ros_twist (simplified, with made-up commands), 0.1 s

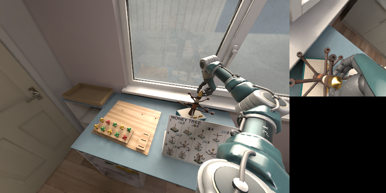R 398 -674 1187, 23 22 -95, -69 -65 -32, 25, tips 15 28 124, 24 67 125, 5 68 125, -11 43 56, -22 42 51. Base. Head -30 40. Camera 125 -50 1615, 66 -38 -64, -50 -87 0

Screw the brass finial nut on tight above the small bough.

twist: {linear: {x: -0.001, y: -0.005, z: -0.002}, angular: {x: -0.01, y: 0.01, z: 0.07}}
gripper: {position: 0.010}
thumb: {thumb_x: -0.003, thumb_y: -0.019, thumb_z: 0.002}
index: {index_x: 0.001, index_y: 0.017, index_z: 0.005}
middle: {middle_x: 0.004, middle_y: 0.014, middle_z: 0.006}
ring: {ring_x: 0.000, ring_y: 0.000, ring_z: 0.000}
little: {little_x: 0.000, little_y: 0.000, little_z: 0.000}
cmd_vel: {linear: {x: 0.000, y: 0.000}, angular: {z: 0.00}}
head: {pan: 0.00, tilt: 0.00}
